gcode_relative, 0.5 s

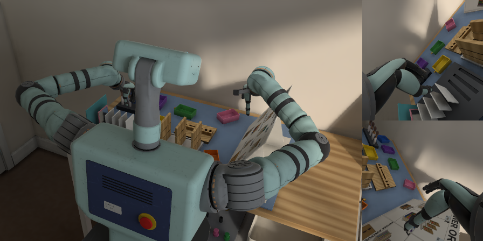R 618 -96 1042, 8 3 -100, 90 42 8, 81, tips 13 -10 103, 18 89 104, 3 90 105. L 538 369 968, 2 0 -100, -100 9 -2, 21, tips 12 -22 105, 18 -56 105, 4 -56 105. Base. Camera -564 -361 1799, 75 34 -58, 42 -91 2

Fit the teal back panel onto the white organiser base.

T2 G91 G1 X-7.8 Y64.7 Z-0.1 A-0.1 B0.2 C33.0 S21.8
